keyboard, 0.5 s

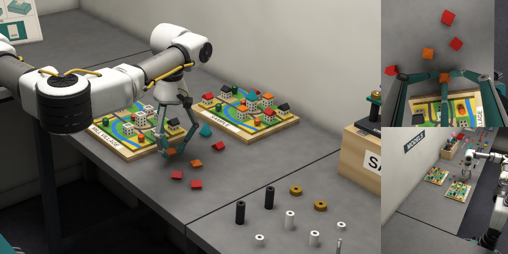R -38 803 1336, 0 100 0, -100 0 -2, 25, tips 0 -20 199, 17 10 199, -15 9 199. Base. Camera 833, 1 48 88, 100 -1 0

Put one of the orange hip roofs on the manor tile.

> a18 r48 w84 q5 x15
